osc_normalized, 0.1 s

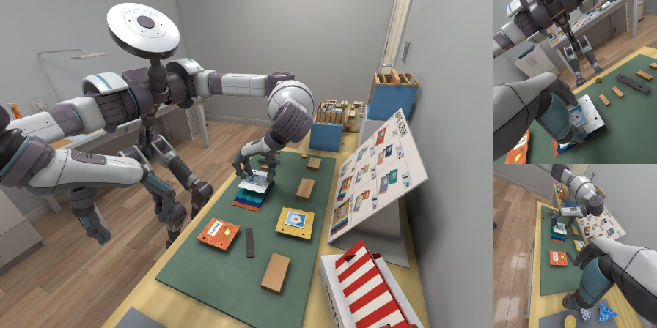R 697 -453 224, -1 0 -100, 34 94 -1, 77, tips 21 9 153, 30 107 155, 6 107 154. L 685 -45 73, -3 5 -100, 99 16 -2, 62, tips 22 -16 153, 30 -91 154, 5 -107 155. Camera 1048 -542 506, -54 65 -53, 80 60 -7

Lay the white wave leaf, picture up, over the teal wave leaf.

[0.000, 0.000, 0.000, 0.000, 0.000, 0.000, -0.30, 0.000, 0.000, 0.000, 0.000, 0.000, 0.000, 0.000, 0.000, 0.000, -0.003, -0.003, -0.007, 0.000, 0.000, 0.000, 0.20, 0.000, 0.000, 0.000, 0.000, 0.000, 0.000, 0.000, 0.000, 0.000]
